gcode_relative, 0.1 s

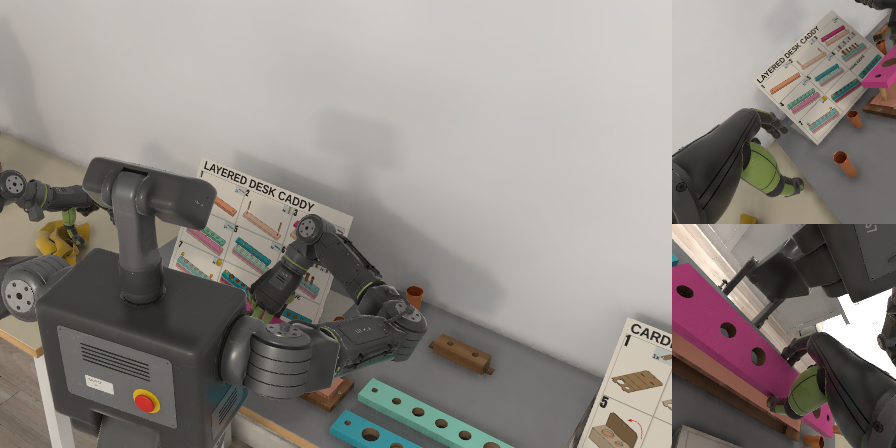R 389 -35 103, 1 28 -96, -98 20 4, 51, tips 15 13 124, 23 79 125, 6 79 125, -10 42 56, -22 41 51. L 442 403 182, 26 -24 -94, -77 54 -35, 70, tips 15 -5 124, 24 -89 125, 6 -90 125, -10 -40 66, -21 -39 59. Base. Camera -853 -616 1300, 78 28 -57, 36 -93 4

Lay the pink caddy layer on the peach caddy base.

T1 G91 G1 X-0.4 Y-0.1 Z-2.7 A0.0 B0.0 C0.0 S36.7
T2 G91 G1 X0.0 Y0.0 Z0.0 A0.0 B0.0 C0.0 S70.1
